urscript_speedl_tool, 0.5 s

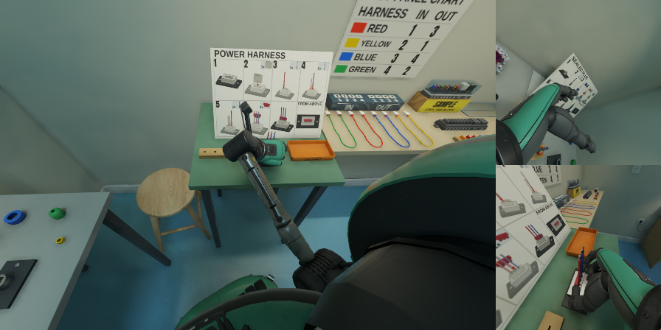R 94 457 433, -4 82 58, 100 0 7, 18, tips 17 24 107, 17 68 108, 6 45 63, -11 43 56, -22 42 51. L -563 236 -197, -6 -13 99, 98 -20 3, 96, tips 15 12 123, 21 -106 124, 4 -106 125, -13 -107 122, -28 -104 102. Base. Head -29 45. Camera 499, 4 78 63, 100 -6 0

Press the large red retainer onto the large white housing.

speedl(in_tool([0.000, 0.000, 0.000, 0.00, 0.00, 0.00]), a=5) # right
rq_move(192) # right
set_thumb([-0.001, -0.011, 0.002]) # right
set_index([-0.002, 0.017, 0.003]) # right
set_middle([0.000, 0.000, 0.000]) # right
set_ring([0.000, 0.000, 0.000]) # right
set_little([0.000, 0.000, 0.000]) # right
speedl(in_tool([0.000, 0.000, 0.000, 0.00, 0.00, 0.00]), a=5) # left
rq_move(0) # left
set_thumb([0.000, 0.000, 0.000]) # left
set_index([0.000, 0.000, 0.000]) # left
set_middle([0.000, 0.000, 0.000]) # left
set_ring([0.000, 0.000, 0.000]) # left
set_little([0.000, 0.000, 0.000]) # left
set_base([0.000, 0.000, 0.000])
set_head([0.00, 0.00])
